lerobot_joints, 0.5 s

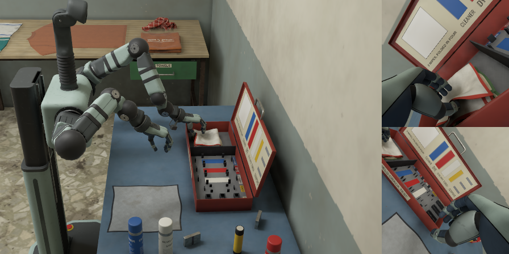R joints 158 69 63 137 79 -6 -27, 404 -267 231, 9 1 -100, 99 9 9, 23, tips 12 21 105, 17 57 105, 3 57 105, -11 57 102. L joints 128 -3 29 108 42 33 23, 585 104 59, 35 4 -94, -93 -13 -35, 22, tips 13 -22 104, 17 -56 105, 3 -57 105, -11 -57 102. Torso joints 661. Base. Camera 382 -1614 1132, 8 85 -52, 100 -8 3
{"right_j1.pos": 158.4, "right_j2.pos": 68.7, "right_j3.pos": 63.3, "right_j4.pos": 137.0, "right_j5.pos": 78.6, "right_j6.pos": -6.3, "right_j7.pos": -26.9, "right_grip.pos": 28, "right_thumb_x.pos": 12.3, "right_thumb_y.pos": 21.5, "right_thumb_z.pos": 104.5, "right_index_x.pos": 17.5, "right_index_y.pos": 56.9, "right_index_z.pos": 105.4, "right_middle_x.pos": 3.1, "right_middle_y.pos": 56.8, "right_middle_z.pos": 105.0, "right_ring_x.pos": -10.7, "right_ring_y.pos": 57.1, "right_ring_z.pos": 101.8, "left_j1.pos": 128.0, "left_j2.pos": -3.0, "left_j3.pos": 28.8, "left_j4.pos": 107.9, "left_j5.pos": 42.0, "left_j6.pos": 33.0, "left_j7.pos": 22.7, "left_grip.pos": 28, "left_thumb_x.pos": 13.0, "left_thumb_y.pos": -21.9, "left_thumb_z.pos": 104.4, "left_index_x.pos": 17.4, "left_index_y.pos": -56.4, "left_index_z.pos": 105.1, "left_middle_x.pos": 2.9, "left_middle_y.pos": -57.1, "left_middle_z.pos": 105.2, "left_ring_x.pos": -10.8, "left_ring_y.pos": -56.9, "left_ring_z.pos": 102.4, "t1.pos": 660.8, "forward.pos": 0.0, "left.pos": 0.0, "turn_left.pos": 0.0}

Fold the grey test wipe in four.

{"right_j1.pos": 158.4, "right_j2.pos": 68.7, "right_j3.pos": 63.3, "right_j4.pos": 137.0, "right_j5.pos": 78.6, "right_j6.pos": -6.3, "right_j7.pos": -26.9, "right_grip.pos": 28, "right_thumb_x.pos": 12.2, "right_thumb_y.pos": 21.6, "right_thumb_z.pos": 104.5, "right_index_x.pos": 18.0, "right_index_y.pos": 57.3, "right_index_z.pos": 105.3, "right_middle_x.pos": 3.2, "right_middle_y.pos": 57.3, "right_middle_z.pos": 104.8, "right_ring_x.pos": -10.7, "right_ring_y.pos": 57.1, "right_ring_z.pos": 101.7, "left_j1.pos": 130.5, "left_j2.pos": -3.0, "left_j3.pos": 30.1, "left_j4.pos": 112.7, "left_j5.pos": 44.7, "left_j6.pos": 33.8, "left_j7.pos": 26.3, "left_grip.pos": 27, "left_thumb_x.pos": 13.0, "left_thumb_y.pos": -22.4, "left_thumb_z.pos": 104.4, "left_index_x.pos": 17.3, "left_index_y.pos": -56.2, "left_index_z.pos": 104.9, "left_middle_x.pos": 2.9, "left_middle_y.pos": -57.2, "left_middle_z.pos": 105.2, "left_ring_x.pos": -10.7, "left_ring_y.pos": -57.0, "left_ring_z.pos": 102.3, "t1.pos": 660.8, "forward.pos": -0.2, "left.pos": 0.1, "turn_left.pos": 0.0}
